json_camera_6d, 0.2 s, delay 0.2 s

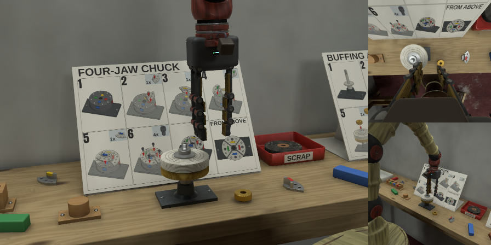R 59 9 818, 3 97 25, 96 -10 26, 42. Camera 381, -3 -97 -26
{"arm": {"position": [0.059, 0.009, 0.818], "rotation": [-0.276, -0.236, 0.932, 0.961, -0.098, 0.260], "gripper": 0.042}}

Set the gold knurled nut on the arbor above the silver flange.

{"arm": {"position": [0.117, 0.048, 0.819], "rotation": [-0.276, -0.236, 0.932, 0.961, -0.098, 0.260], "gripper": 0.054}}
